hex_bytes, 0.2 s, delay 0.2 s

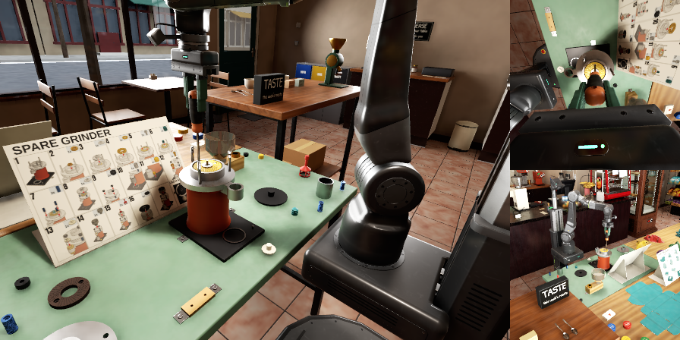R -133 152 665, 0 100 0, -77 0 64, 31. Base. Camera 515, 2 43 90, 100 -5 0

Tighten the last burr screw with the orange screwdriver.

7F68048017FF800D73CDA800800800
